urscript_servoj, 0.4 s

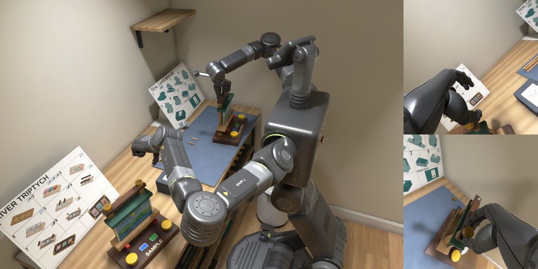R joints 120 46 -117 110 83 -108 138, 429 -308 1117, 0 -1 -100, 14 -99 1, 20, tips 14 29 124, 24 64 125, 6 64 125, -10 43 56, -22 42 51. L joints 134 76 -122 125 70 -52 46, 458 286 1176, 26 -5 -96, -94 20 -26, 55, tips 15 -12 124, 24 -82 125, 7 -82 125, -10 -40 66, -22 -39 60. Torso joints 372. Base. Camera -129 891 1860, 40 -70 -59, -89 -45 -7
servoj([2.0900, 0.8073, -2.0434, 1.9253, 1.4497, -1.8783, 2.4086]) # right
rq_move(203) # right
set_thumb([0.014, 0.029, 0.124]) # right
set_index([0.024, 0.064, 0.125]) # right
set_middle([0.006, 0.064, 0.125]) # right
set_ring([-0.010, 0.043, 0.056]) # right
set_little([-0.022, 0.042, 0.051]) # right
servoj([2.3366, 1.3182, -2.1214, 2.1735, 1.2173, -0.9137, 0.8014]) # left
rq_move(109) # left
set_thumb([0.015, -0.012, 0.124]) # left
set_index([0.024, -0.082, 0.125]) # left
set_middle([0.007, -0.082, 0.125]) # left
set_ring([-0.010, -0.040, 0.066]) # left
set_little([-0.022, -0.039, 0.060]) # left
set_torso([0.372])
set_base([0.000, 0.000, 0.0000])

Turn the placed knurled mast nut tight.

servoj([2.0948, 0.8012, -2.0466, 1.9247, 1.4526, -1.8735, 2.4018]) # right
rq_move(242) # right
set_thumb([0.016, 0.036, 0.123]) # right
set_index([0.023, 0.060, 0.124]) # right
set_middle([0.006, 0.061, 0.124]) # right
set_little([-0.021, 0.041, 0.052]) # right
rq_move(108) # left
set_index([0.023, -0.082, 0.125]) # left
set_middle([0.007, -0.083, 0.125]) # left
set_little([-0.021, -0.039, 0.060]) # left
set_base([0.000, 0.000, 0.0003])
